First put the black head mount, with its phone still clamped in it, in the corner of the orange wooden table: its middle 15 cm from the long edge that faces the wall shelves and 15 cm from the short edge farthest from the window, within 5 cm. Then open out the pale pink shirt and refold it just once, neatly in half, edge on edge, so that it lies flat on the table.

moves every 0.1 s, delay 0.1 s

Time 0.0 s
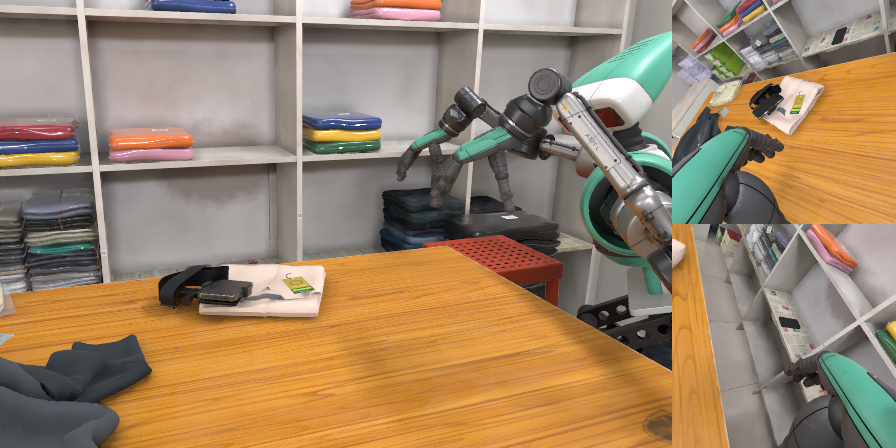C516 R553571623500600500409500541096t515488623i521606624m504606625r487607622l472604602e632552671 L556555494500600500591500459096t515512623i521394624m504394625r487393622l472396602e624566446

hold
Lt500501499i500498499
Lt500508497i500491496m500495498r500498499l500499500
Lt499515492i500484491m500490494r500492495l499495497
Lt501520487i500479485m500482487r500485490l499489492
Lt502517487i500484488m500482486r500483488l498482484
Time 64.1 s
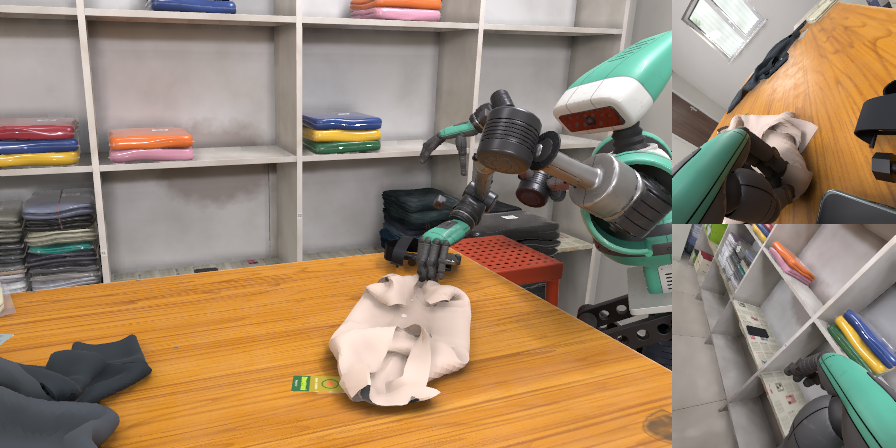C516 R570567650481598509410479540096t515488623i521606624m504606625r487607622l472604602e644587676 L550612554485596477578526557012t515465623i521437626m505439625r487435622l471435610e572531506

Lt500509501i500494500m499493500r500495499l501494499
Lt500501500i500500499
L500497500i500502500m500501500r500498500
L500485500l500499500
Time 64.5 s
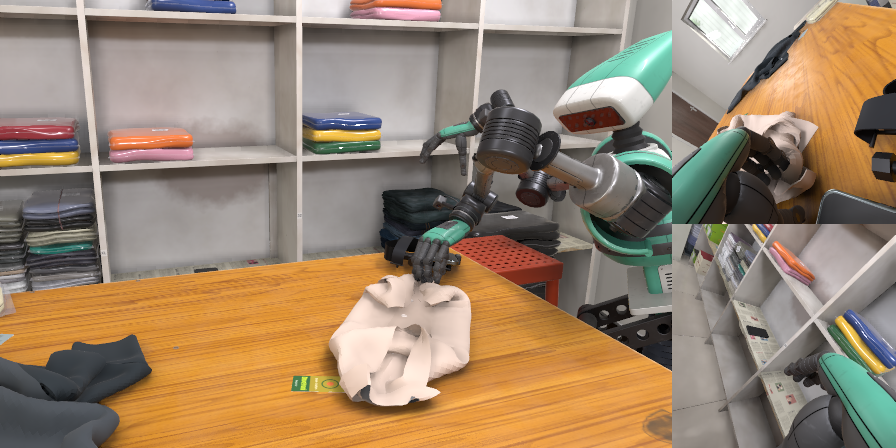C516 R570567650481598509410479540096t515488623i521606624m504606625r487607622l472604602e644587676 L550612554485596477578526557036t515479624i521428625m504428625r487428621l472427609e572531506

L501472500
L501463498
L499461493500501500500
L495464479500505498500
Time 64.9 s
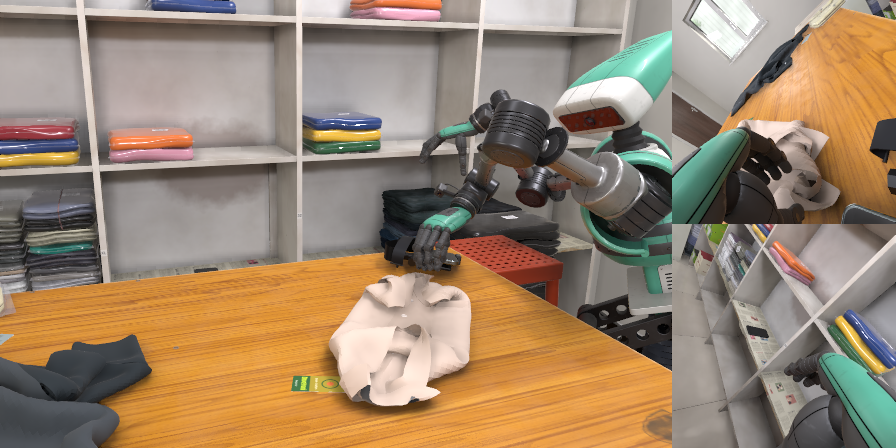C516 R570567650481598509410479540096t515488623i521606624m504606625r487607622l472604602e644586676 L550601553484596478578526557035t515478624i521428625m504428625r488428622l472426609e576525500

L492469463500510495500
L490474451500514494500e536509428
L489477446500515494500
L489480446500515494500
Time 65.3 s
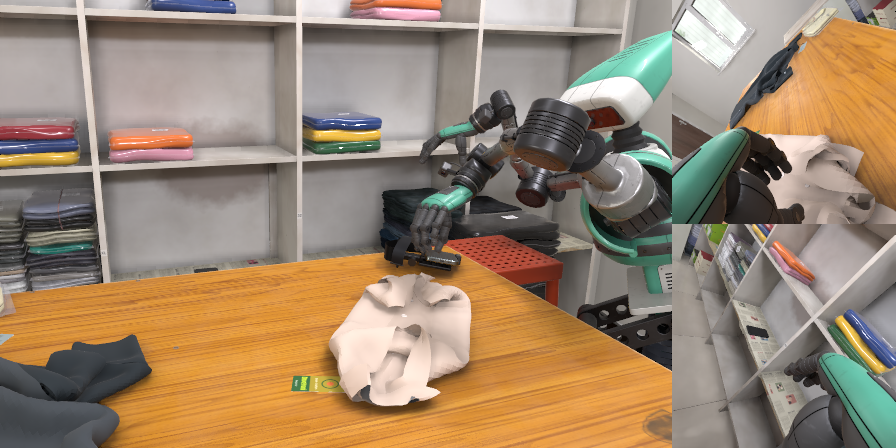C516 R570567650481598509410479540096t515488623i521606624m504606625r487607622l472604602e644587676 L547590541487597480586522547035t515478624i521429625m504428625r488428622l472426609e585526481

L489483445500514494500
L489488445499516493500
L489494444497517493500
L488500444495517493500e526586488
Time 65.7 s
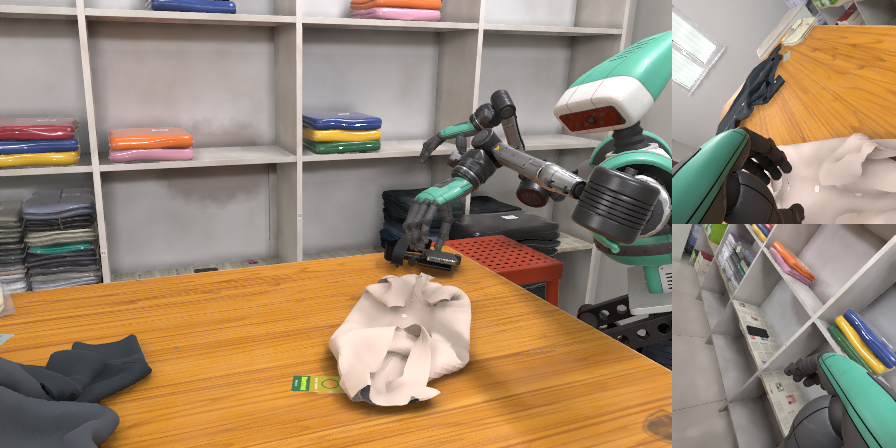C516 R570567650481598509410479540096t515488623i521606624m504606625r487607622l472604602e644586676 L542582520491598483595514527035t515478624i521429625m504428625r488428622l472426609e600552456

L488503443494517493500e525567497
L489504441494518493500e525550501
L490505443495518494500e521537503
L491503451495515495500
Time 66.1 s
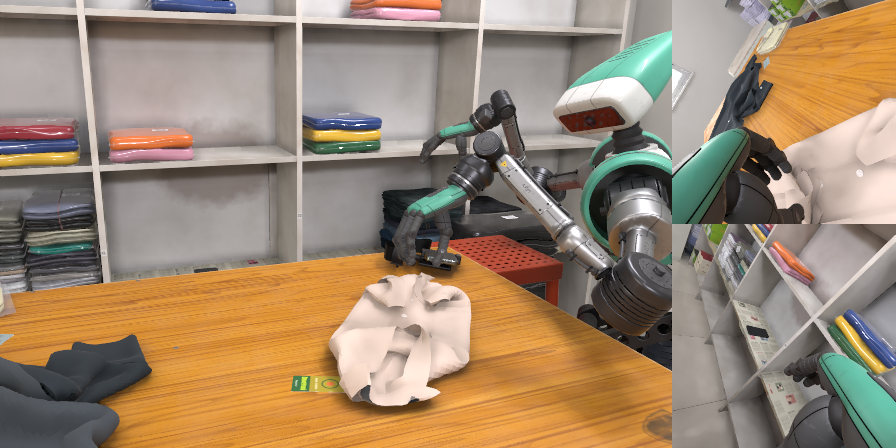C516 R570567650481598509410479540096t515488623i521606624m504606625r487607622l472604602e644587676 L536583497495598479600506502035t515478624i521429625m504428625r488428622l472426609e610582453

R501500500 L494503463496512496500
L496501480
hold
L500499499499500500500
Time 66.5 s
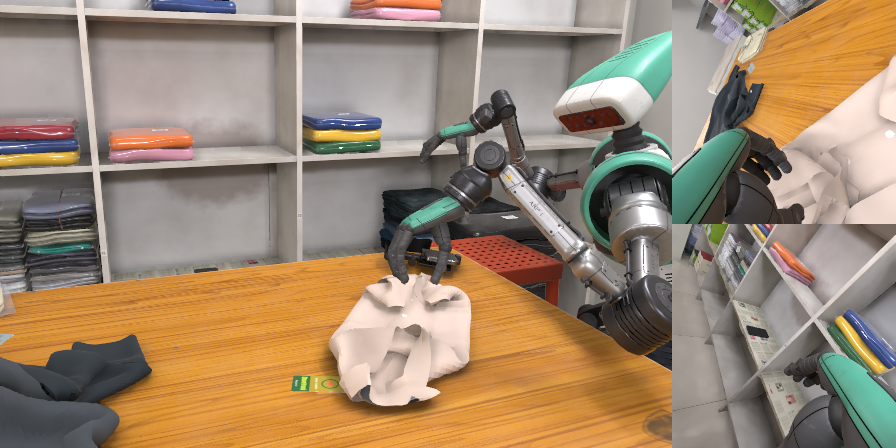C516 R570567650481598509410479540096t515488623i521606624m504606625r487607622l472604602e644587676 L533584482496597475599500485035t515478624i521429625m504428625r488428622l472426609e614588454

hold
hold
hold
Le504493496
Le508485492
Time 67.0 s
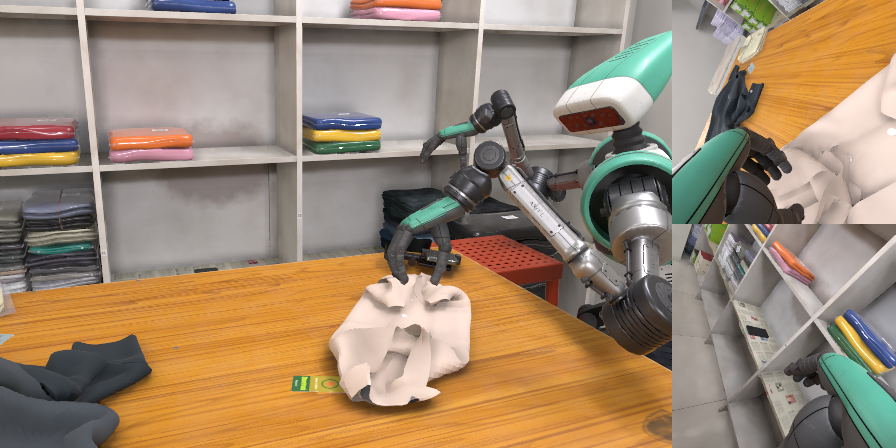C516 R570567650481598509410479540096t515488623i521606624m504606625r487607622l472604602e644587676 L533584481496597475599500485035t515478624i521429625m504428625r488428622l472426609e615587453

Le511481490
Le510481491
Le510482492
Le508484494
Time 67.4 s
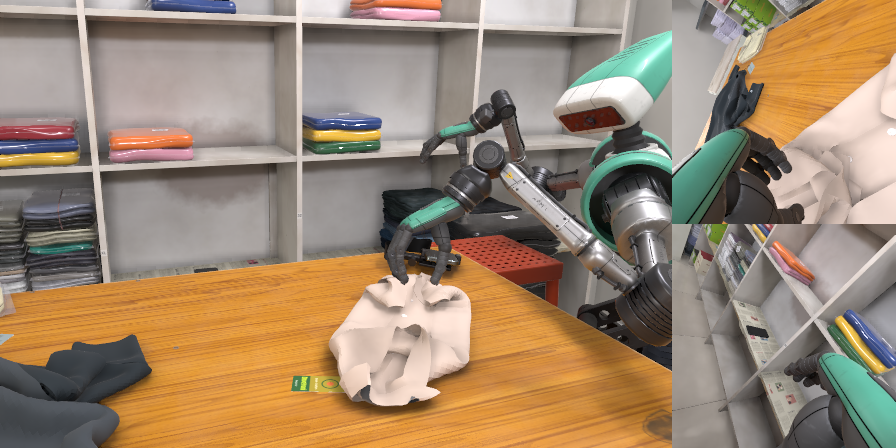C516 R571567650481598509411479540096t515488623i521606624m504606625r487607622l472604602e644587676 L533584481496597474599500485035t515478624i521429625m504428625r488428622l472426609e619580449

Le509484494
Le507482495
Le508484495
Le507486496
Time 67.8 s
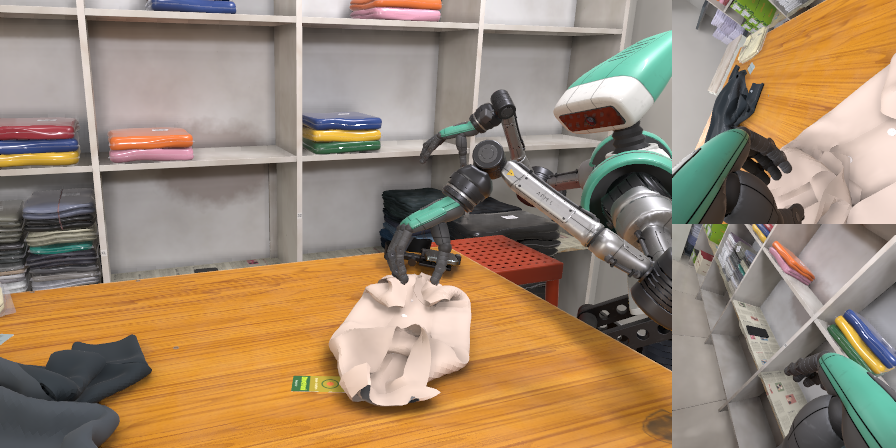C516 R571567650481598509411479540096t515488623i521606624m504606625r487607622l472604602e644587676 L533584481496597475599500485035t515478624i521429625m504428625r488428622l472426609e621574447

Le505485497
Re500499500 L500499500e506484497
Le507484498
Le507484498
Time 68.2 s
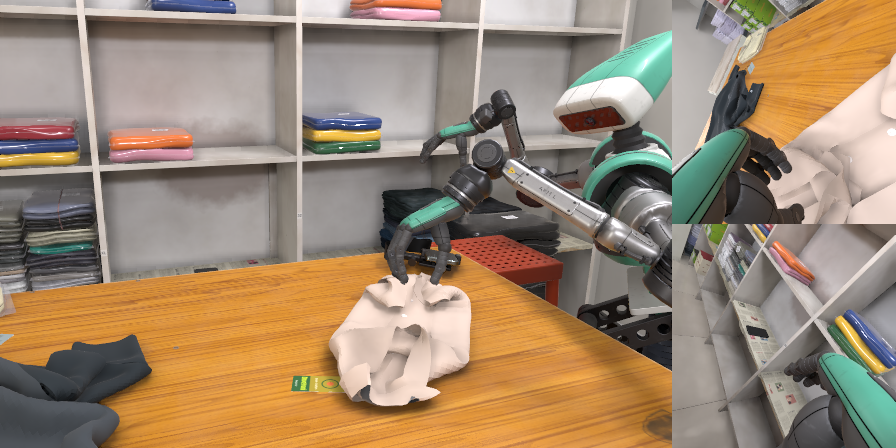C516 R571567650481598509410479540096t515488623i521606624m504606625r487607622l472604602e644586676 L533584482496597475599500485035t515478624i521429625m504428625r488428622l472426609e624567446

Le508482498
hold
hold
hold
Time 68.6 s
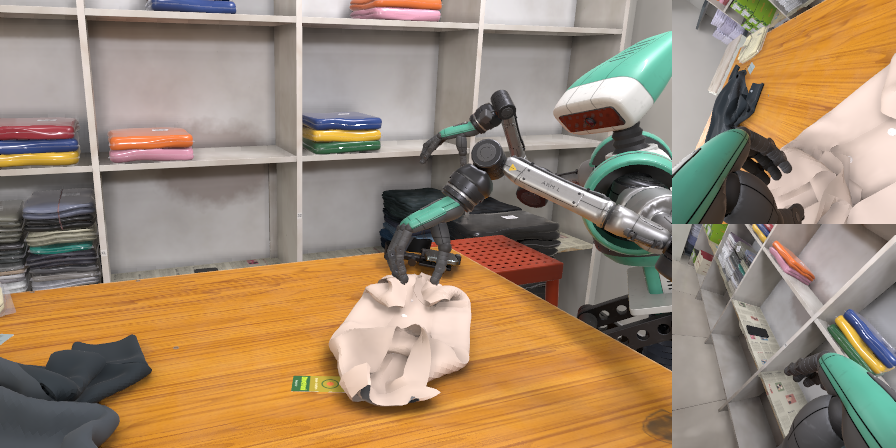C516 R571567650481598509411479540096t515488623i521606624m504606625r487607622l472604602e644587676 L533584482496597475599500485035t515478624i521429625m504428625r488428622l472426609e626562445

hold
hold
hold
R499501483500496501500t500505501i500495501m500495500r500495500l500497502e500495501 L499501500499506500500
R498502465500491502500t500510501i500490501m500489500r500489500l500492504e499488503 L497501500498511501500e503505500
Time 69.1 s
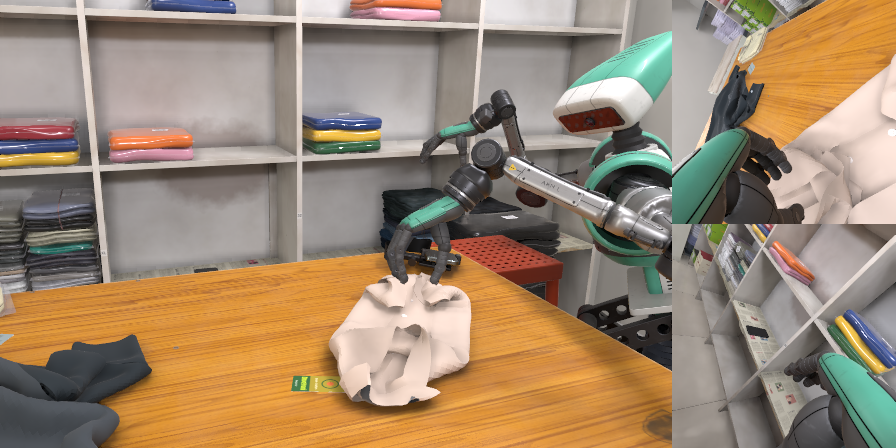C516 R570567650481598509410479539096t515488623i521605624m504606625r487607622l472604602e644586676 L533584482496597475599500484035t515478624i521429625m504428625r488428622l472426609e626562445

R498502451500488503500t500511501i500488501m500488500r500488500l500491504e497482505 L496502499498515501500
R498503446500487503500t500513500i500488500m500488500r500488500l501492504e492485501 L496503499498518500500e501512500
R497504444500486504500t500512500i500489500m500488500r500488500l501494503e485493492 L495504500498519500500e500513501
R497504443499485504500t500512500i500489500m500488500r500488500l500490502 L494503500498519500500e499513500
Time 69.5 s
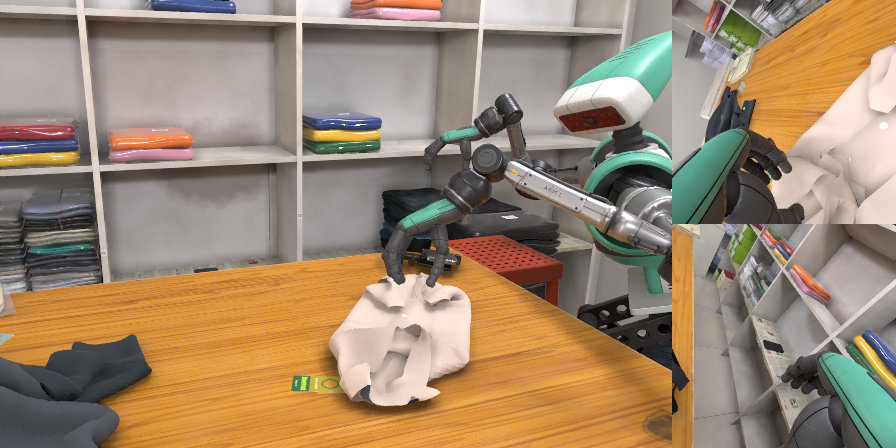C516 R569568630476597506406475524073t515503624i521590626m504591625r488591622l472594607e641580676 L531585482490596473593500463035t515478624i521429625m504428625r488428622l472426609e627566445

R497504444499485503500t500513500i500489500m500488500r500488500l500489502 L495503499498519500500e498510500
R498503444500485503500t500511500i500489500m500488500r500488500l500489500 L495502499498519501500e498508501
R497503444500486504500t500499500i500499500m500499500r500495500l500493500 L496503500498519501500e498507502
R497504445500486504500t501510498i500494499m500497499r500495500l500493500 L495503500498519500500
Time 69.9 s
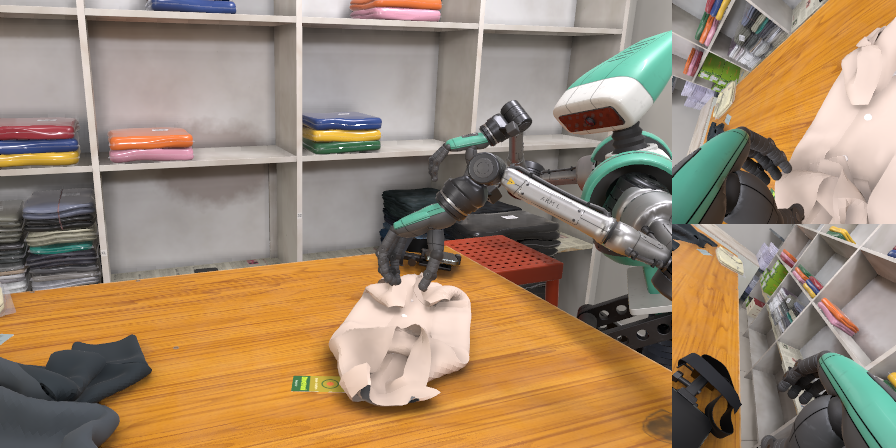C516 R567570607471596501404471504044t515517624i521576626m504576625r488576622l473580609e631582668 L528586481482595474580499440035t515478624i521429625m504428625r488428622l472426609e626570446

R497504445500486504500t499500500i500497500m500497500l500499500 L495502500498519500500
R497506445500485503500t500504500i500495500m500495500l500497500 L495503499498519500500
R496508445499486502500t500507500i500496500m500498500e485500476 L495503499498518501500
R495511446499487502500t502525494i500487497m500495498e487490481 L495503499498518500500
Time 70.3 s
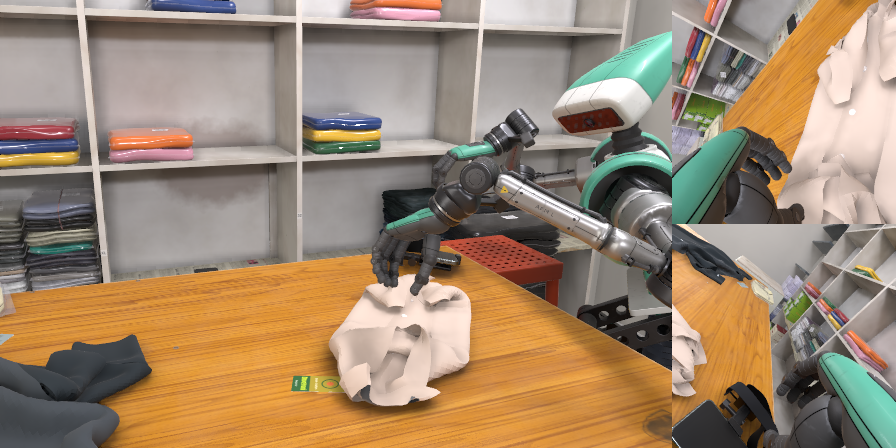C516 R565572584467594495407467485038t515520624i521572625m504573625r488573622l473576609e623582657 L526587481475594477561497421035t515478624i521429625m504428625r488428622l472426609e624570446

R494514447499488501500t500501500i500499500m500499500e487490481 L495503500498519500500
R494517448500488501500t499492502i500504501e487498476 L495503500498519500500
R493518448499488500500e487504471 L495503499498519501500
R492518448499489500500e489505470 L495503499498519501500
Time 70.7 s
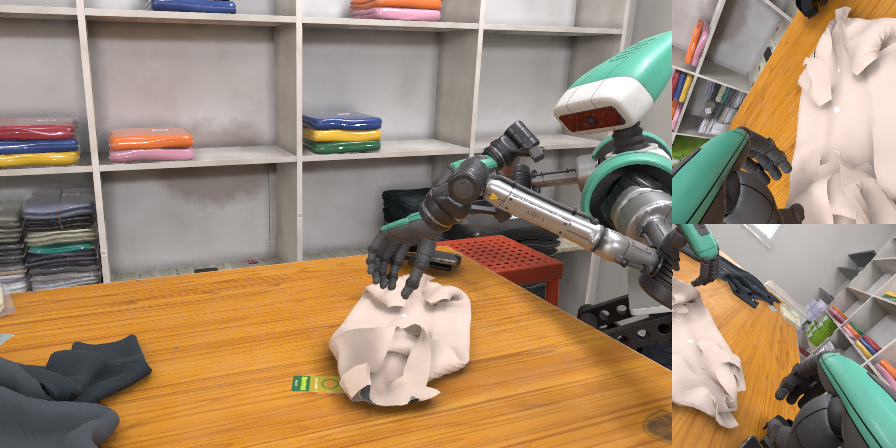C516 R562578562467594490411466469032t515524624i521570625m504572625r488573622l472575609e618580648 L524589482469593482538495408035t515478624i521429625m504428625r488428622l472426609e620568447

R493518448499489500500t500499500e490502470 L495503499498519500500
R493517449499489501500e490489475 L495502499498517500500
R494515458500490501500e490478483 L496502499498514500500
R495511469500493500500e492475489 L498501500499510500500
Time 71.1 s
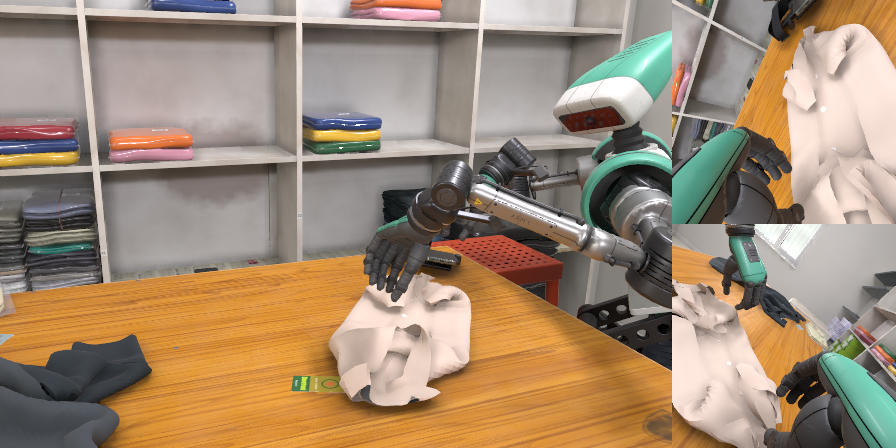C516 R559585541469594484417466456035t515522625i521572626m504572625r488573622l472575609e613576637 L521590481464593488514492401035t515478624i521429625m504428625r488428622l472426609e616566448

R497506483499496500500e496484495 L499500501499505500500
hold
hold
L501500500500500500500
